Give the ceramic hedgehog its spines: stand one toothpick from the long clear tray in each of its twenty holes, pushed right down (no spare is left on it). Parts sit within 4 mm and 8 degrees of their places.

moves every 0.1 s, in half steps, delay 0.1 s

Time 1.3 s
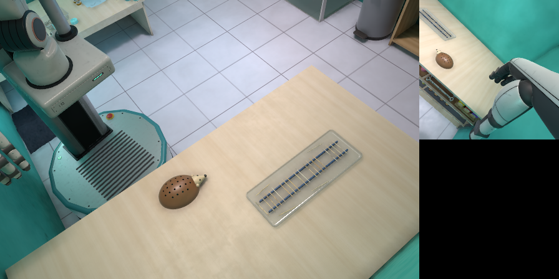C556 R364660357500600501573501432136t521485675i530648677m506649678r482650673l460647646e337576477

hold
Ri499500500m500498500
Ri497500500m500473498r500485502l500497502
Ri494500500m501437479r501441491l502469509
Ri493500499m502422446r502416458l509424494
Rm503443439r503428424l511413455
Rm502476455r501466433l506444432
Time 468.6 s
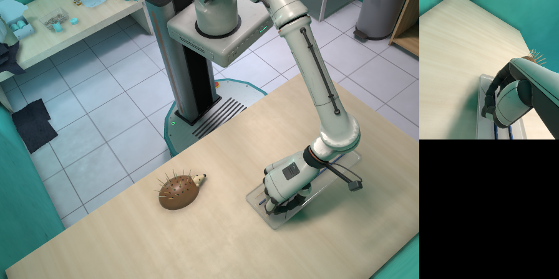C556 R531741344501600492404499471000t525556654i527575656m509561597r486557587l470557578e522623443

Rm500501497r500501497l500501497
Rm500502498r499502498
hold
R499494502
R499490502
R499488502
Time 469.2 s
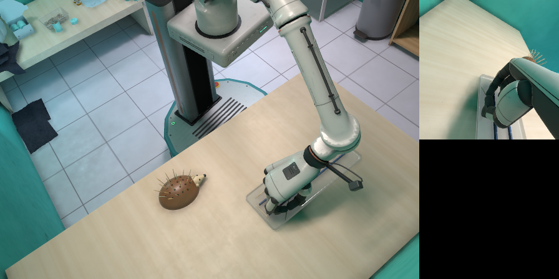C556 R531741344501600492404499471000t525556654i527575656m509563593r486559583l469558575e522623443

R499490502t500503499
Ri500498499
hold
hold
R501496503t501505498i501495498m500500501r500500501l501499501
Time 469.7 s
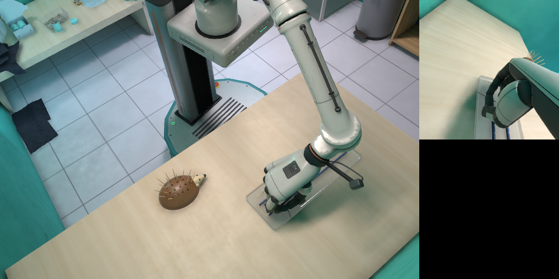C556 R531739344501600492404499471000t524557654i527574656m509563593r485559583l469558575e522622444

R501494503t501506497i501494497m500499503r500500502l501499502
R499490502t501507497
R497488501i501493497r500500502l501500502
R499484502t501508496i501493496m500500501
R499484502i501492496
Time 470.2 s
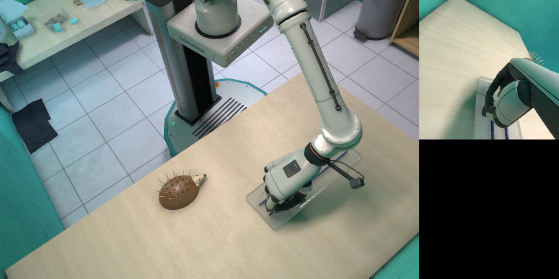C556 R531738344501600492404499471000t524557654i527574656m510562595r486559585l470557577e522621444

R499488502t502509496i502492495
Ri502491495
Rt502510495r500500499
Rt501511495i501490495m499500500l500500499
R498496504i502489494m500500499
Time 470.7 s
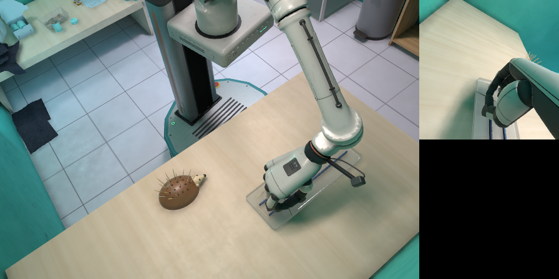C556 R531736344501600492404499471000t525558654i527573656m510562596r486559586l470557578e521620445

R492488512499488497500t502512494r500500499
R486482520498476495500t502513493i503488493m500501499r500500499
R480490528499470493500t501514493l501500499
R482504529499468493500t501511494i501490494
R483520527499472493500
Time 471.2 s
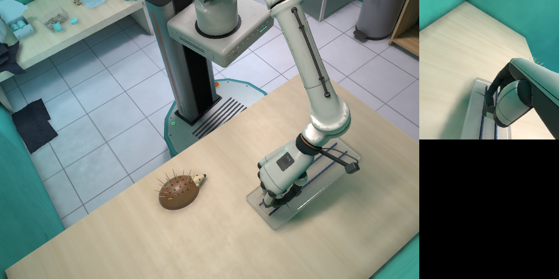C556 R529734347506600492410502457000t524558655i527572656m509563595r486559585l469557577e517611450

R486528522498478495500
R492526514499486497500
R497516505
R498508504
R499504502
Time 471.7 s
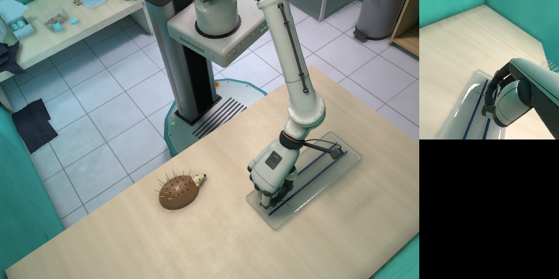C556 R526740352511599493419505442000t525558655i529572656m509563595r486559584l470557576e514607452

R499502502
Ri500491495m500500501l500500501
R499500502
hold
Rt502508496i501494497r500500501
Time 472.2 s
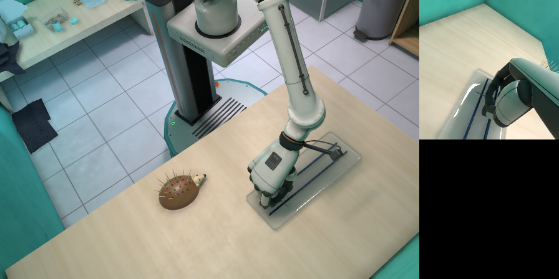C556 R526741352511599493419505442000t524558655i527572656m509563595r486559584l469557577e514607452

Rt501505497i500497498m500499502r500500502l501500501
Rt501503498i500498499
R499500502t500501500i500499500m500500501r500500499l500500501
R499502502t500499500i501500500m500501499l500500499
Rt500498500i500501500
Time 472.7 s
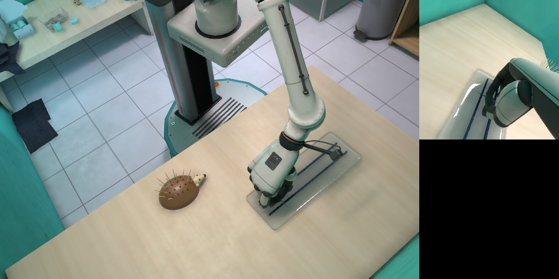C556 R526741352511599493418505442000t524558655i527573656m509562597r486559586l470557578e514607452

Rt500498500i500502500l500500499
Rt500497500i499503500
R499498502t500494500i499508501m500500501r500500501l500500501
R499492502t500490500i498512500m500500503r500498504l501498503
R499488502t500494500i498508500r500497505l501498504
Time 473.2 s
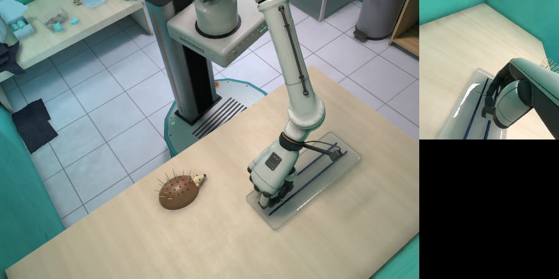C556 R526741352511599493418505442000t524554655i527576656m509563596r486559585l469557577e514607451

R499484502t500498500i499503500m500500503r500498505l501498504
R499482502t500505500i500497500m499499507r500500506l501500505
R494478504502494496500t501506499i501498499r500501504
R488478508504488495500t501511496i501492496m500500501r500501499l500501500
R485484509505486494500t500501499i500498499m500500501r500500501l500500501
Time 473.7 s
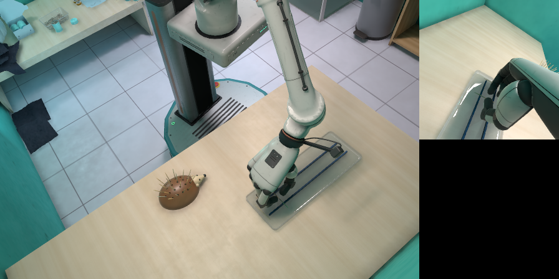C556 R526737352512599493420506441000t524552655i526583656m509561604r486557593l470555584e512605453

R490494508505486494500t501505497i501493497m500500498r500500498l500500498
R491498505t499496502i499502502m500500503r500500502l500500502
R497498503t500501500i500498500m500501500r500501500l501500500
R499498502500500500500t499496503i499503503m500501503r500500502l500500502
hold
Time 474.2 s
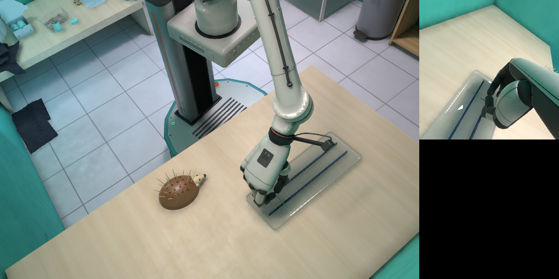C556 R524736353516599498425510434000t525555653i526579655m509562604r486557593l470555584e509602455

hold
R500506504498500499500
R500512504
R499516506496498498500m499500500
R500514504
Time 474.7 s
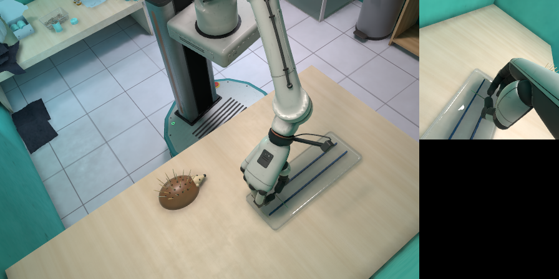C556 R524738354516599497426510434000t524553655i526581657m509562606r486557594l469555585e509602455

R498510504499500497500
R499506502i501500500
R499502502
R499502502m499500500
Rt500503500i500497500
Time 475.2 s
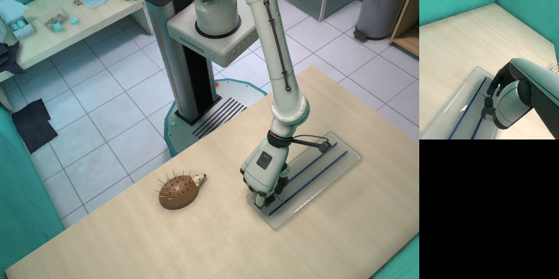C556 R524740354517598496426511433000t524553655i527581657m508562605r486557594l469555585e509603454

Rt500505500i500495500
Ri500494500
Rt500504500i501494499
Rt500501499i501497498l501500499
R499500502t500508496i502491495m500500497r499501497l501500497
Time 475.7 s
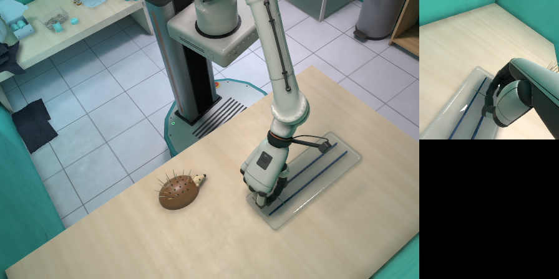C556 R524740354517598496426511433000t525558655i527576657m508562605r486557594l469555585e509603454

Rt502516491i503484490m500500495r500500496l501501496
Rt501511494i502488493r500500496l501501496
Rt503517490i504484490m501500495r500500496l501501496
Rt503520488i504482488m500500496r500500496l501501497
Ri502483489m501500496r500500496l500501497
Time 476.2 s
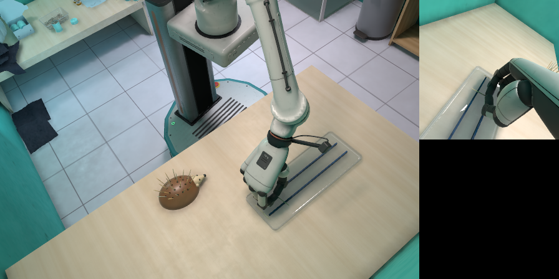C556 R524741354517598496426511433000t525559654i528573655m508562599r486557588l470557579e509603454

R499496502t503517491i503485491m501500496r500501496l500501497
R499490502t503514492i503488493m501500496r500501496l500501497
R501482498t502511494i502491495m500501496l500501497
R504476495t502508495i502493496r499502498
R508474493t501505497i501496498r499502498
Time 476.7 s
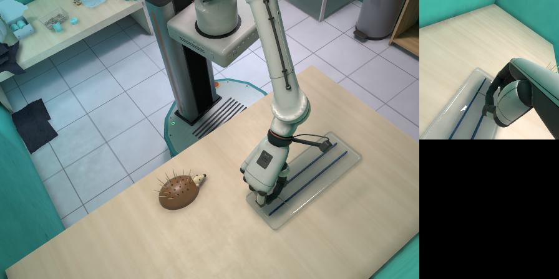C556 R524738353517598496426511433000t524559654i527573656m509562592r486558583l470558575e509603454

R509476489t501502498i500499499m500500501r499501500l500500501
R505484494t500502498m500500503r500500502l501499502
Rm500500504r500499504l501499503
hold
Ri500499500m500500503r500500502l500499502
